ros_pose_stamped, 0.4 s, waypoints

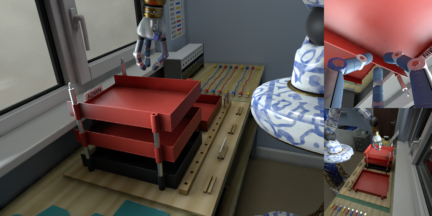R 546 81 298, 19 3 -98, 98 10 19, 22, tips 0 -19 146, 17 10 147, -17 9 146. Base. Camera 152 784 519, 41 -81 -42, -90 -42 -8
pose: {position: {x: 0.5461, y: 0.0813, z: 0.2981}, orientation: {x: 0.665, y: 0.741, z: 0.076, w: 0.062}}
gripper: {position: 0.0225}
thumb: {thumb_x: 0.0000, thumb_y: -0.0192, thumb_z: 0.1464}
index: {index_x: 0.0168, index_y: 0.0096, index_z: 0.1465}
middle: {middle_x: -0.0166, middle_y: 0.0095, middle_z: 0.1463}
base: {forward: 0.0000, left: 0.0000, turn_left: 0.000}

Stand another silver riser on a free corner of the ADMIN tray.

pose: {position: {x: 0.4750, y: -0.0388, z: 0.2303}, orientation: {x: 0.683, y: 0.727, z: 0.055, w: 0.051}}
thumb: {thumb_x: 0.0000, thumb_y: -0.0186, thumb_z: 0.1465}
index: {index_x: 0.0170, index_y: 0.0096, index_z: 0.1465}
middle: {middle_x: -0.0167, middle_y: 0.0096, middle_z: 0.1463}
